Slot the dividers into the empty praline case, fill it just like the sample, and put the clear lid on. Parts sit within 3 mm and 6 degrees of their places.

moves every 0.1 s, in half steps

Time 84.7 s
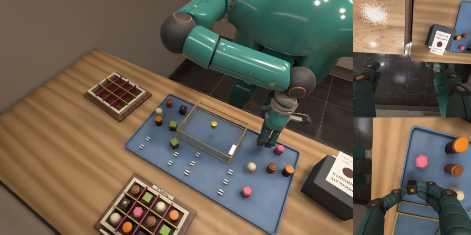C553 R565642339500600500473500404018t500482645i512517646m488517646e499571368 L649579298500600500414500552126t500575645i512426647m488426647e702555338

R493462504
R482444508500502500500
R461438517500504500500
R435442531500506500500e442462548
R415452540500506500500e426466566
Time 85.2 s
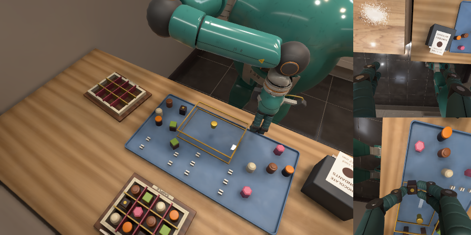C553 R555627344500600500470500405018t500482645i512517646m488517646e491563374 L649579298500600500414500552126t500575645i512426647m488426647e702555338

R405464543500506500500e422476575 Le499504498
R401476545500508500500e424488583
R401482545501508502500e429494587
R401486545501508502500e435496593
R400492546502508499500e441498601
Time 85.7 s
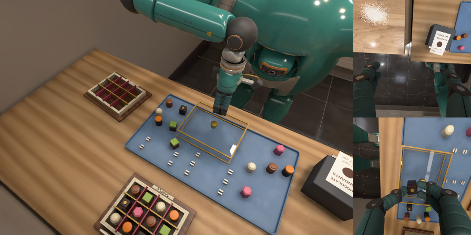C553 R528622356500600499464499407018t500482645i512517646m488517646e471559397 L649579298500600500414500552126t500575645i512426647m488426647e702555338

R400494546502508499500
R400498546501508502500
R400500546501508502500
R400500546500508500500
R400502546500508500500
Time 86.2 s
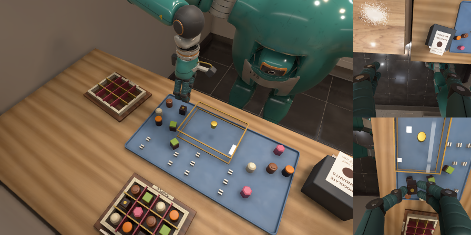C553 R501621368500600499457500410018t500482645i512517646m488517646e459560426 L649579298500600500414500552126t500575645i512426647m488426647e702555338

R400506546501508502500
R400506546501508502500
R400508546500508500500
R400508546500508500500
R401510548501508502500
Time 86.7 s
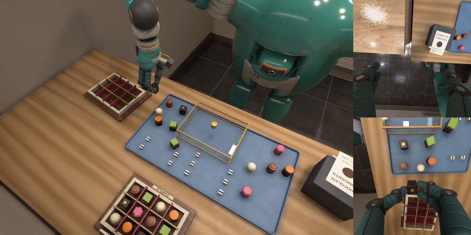C553 R475623381500600500450500413018t500482645i512517646m488517646e459561451 L649579298500600500414500552126t500575645i512426647m488426647e702555338

R401512548501508502500
R401514545500508500500
R401514545500508500500
R400516546501508502500
R400518546499508503500
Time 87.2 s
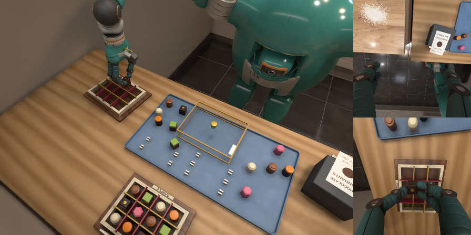C553 R448627393500600500444500417018t500482645i512517646m488517646e463561464 L649579298500600500414500552126t500575645i512426647m488426647e702555338

R402520547498508501500
R409520543500508500500
R418522538501506502500
R437524530501504502500
R458520519
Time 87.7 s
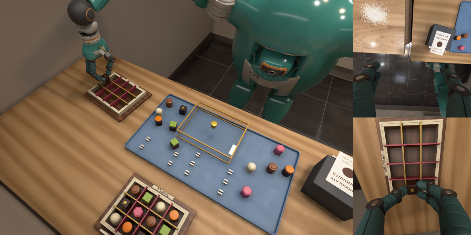C553 R427633403500600500439500420018t500482645i512517646m488517646e463561466 L649579298500600500414500552126t500575645i512426647m488426647e702555338

R478514510501502502500
hold
hold
hold
R500500500
Rt500507498i500494498
